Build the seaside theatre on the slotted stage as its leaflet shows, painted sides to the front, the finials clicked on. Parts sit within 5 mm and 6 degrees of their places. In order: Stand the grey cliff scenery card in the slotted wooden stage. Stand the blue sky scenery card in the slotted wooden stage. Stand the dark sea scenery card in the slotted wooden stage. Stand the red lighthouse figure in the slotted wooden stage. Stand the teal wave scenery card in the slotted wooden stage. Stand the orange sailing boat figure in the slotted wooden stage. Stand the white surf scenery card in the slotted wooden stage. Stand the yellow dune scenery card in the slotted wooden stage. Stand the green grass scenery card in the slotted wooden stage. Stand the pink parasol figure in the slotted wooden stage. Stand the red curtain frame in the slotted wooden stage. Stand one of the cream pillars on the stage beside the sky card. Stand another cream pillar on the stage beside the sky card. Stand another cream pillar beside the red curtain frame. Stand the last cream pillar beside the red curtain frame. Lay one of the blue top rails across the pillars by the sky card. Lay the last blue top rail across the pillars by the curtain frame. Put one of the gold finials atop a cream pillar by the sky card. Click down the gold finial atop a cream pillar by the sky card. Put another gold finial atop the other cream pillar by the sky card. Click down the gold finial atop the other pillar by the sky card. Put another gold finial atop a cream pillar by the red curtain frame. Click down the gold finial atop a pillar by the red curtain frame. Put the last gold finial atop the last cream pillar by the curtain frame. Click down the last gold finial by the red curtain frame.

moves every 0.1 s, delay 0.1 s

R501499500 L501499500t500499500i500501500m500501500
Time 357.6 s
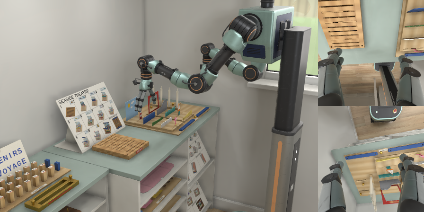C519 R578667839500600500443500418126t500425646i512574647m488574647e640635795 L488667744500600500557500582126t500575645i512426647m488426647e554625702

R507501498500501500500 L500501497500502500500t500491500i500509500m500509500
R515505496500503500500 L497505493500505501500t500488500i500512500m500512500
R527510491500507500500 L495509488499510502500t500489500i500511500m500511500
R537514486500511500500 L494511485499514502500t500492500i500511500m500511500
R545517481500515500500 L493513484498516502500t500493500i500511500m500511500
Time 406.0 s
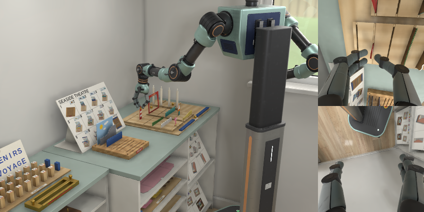C519 R668703799500600500420500560126t500425646i512574647m488574647e710607742 L477696818491599505588510455015t500516646i512485647m488484646e532625755

L501512499
L500506499
hold
hold
hold
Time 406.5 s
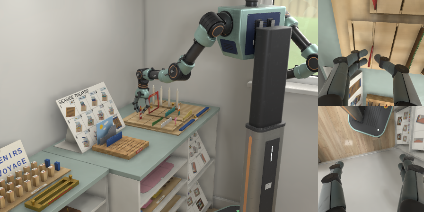C519 R668703799500600500420500560126t500425646i512574647m488574647e710607742 L476701818491599505588510455015t500516646i512485647m488484646e532624756

Lt500495500i500505500m500505500
hold
Lt500495500i500505500m500505500
Lt500495500i500505500m500505500
Lt500495500i500505500m500505500
Lt500495500i500505500m500505500
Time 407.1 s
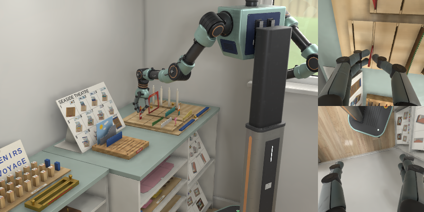C519 R668703799500600500420500560126t500425646i512574647m488574647e710607742 L476701818491599505588510455002t500510646i512491647m488491647e532625756

Lt500499499i500501499m500501499
Lt500496497i500504498m500503498
L501497500t500492496i500506497m500505497
L501493500t500490495i500507497m500507497
L501486500t500491496
L501479499i500507497
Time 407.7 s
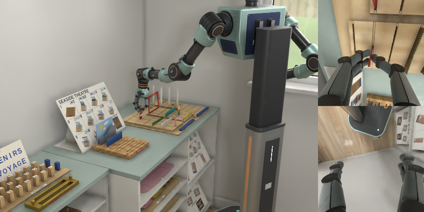C519 R668703799500600500420500560126t500425646i512574647m488574647e710607742 L477699818491599505588510455000t500507645i512492647m488492646e532625755

L500477495
L498482488501500502500
L494488476503500504500
L491493463505500506500
L489495453506500508500
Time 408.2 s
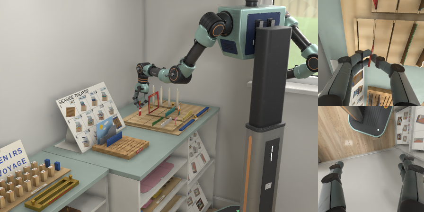C519 R668703799500600500420500560126t500425646i512574647m488574647e710607742 L475691812487599508588515455000t500507645i512493646m488493646e532629742

L487495447506500509500
L487494447505500508500
L487494448504500506500
L486493448
L486493449500501500500
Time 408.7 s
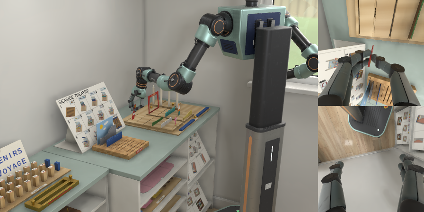C519 R668703798500600500420500560126t500425646i512574647m488574647e710607742 L467688785474595516585531457000t500507645i512493646m488492646e528626708

L485494449498501497500
L483496448496501495500
L481498449496501495500
L480502450496501495500
L478506451496501496500
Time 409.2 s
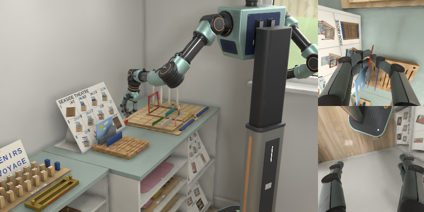C519 R668703798500600500420500560126t500425646i512574647m488574647e710607742 L458686758479597512586524454000t500507645i512493646m488492646e516607689

L477511454497501497500
L479513460t500495498i500505498m500504499
L483512468
L490508481
L495504490m500505498
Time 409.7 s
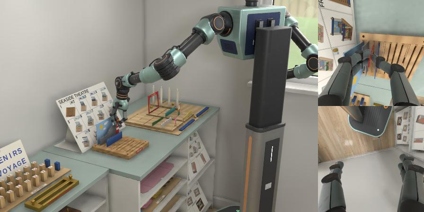C519 R668703798500600500420500560126t500425646i512574647m488574647e710607742 L448692738483598510586519453000t500508645i512493646m488492647e513602686

hold
hold
hold
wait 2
L501499501
L501499502
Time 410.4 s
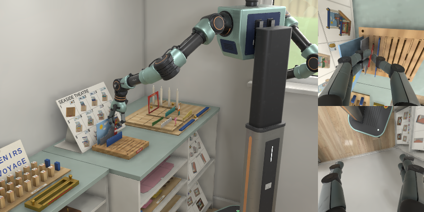C519 R668703798500600500420500560126t500425646i512574647m488574647e710607742 L447693736483598509586519453000t500508645i512493646m488492646e513602686

hold
hold
hold
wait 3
L501500500500498500500
L501502499500496501500
